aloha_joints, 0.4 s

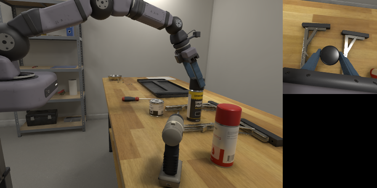R joints -11 58 47 -10 47 19, 752 98 183, 48 -3 -88, -7 -100 0, 65. Torso joints 923. Camera 308 -626 327, 23 94 -24, 97 -24 2
[-0.189, 1.006, 0.828, -0.167, 0.829, 0.340, 0.51, 0.923]

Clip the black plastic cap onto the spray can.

[-0.189, 1.044, 0.829, -0.172, 0.793, 0.348, 0.44, 0.923]
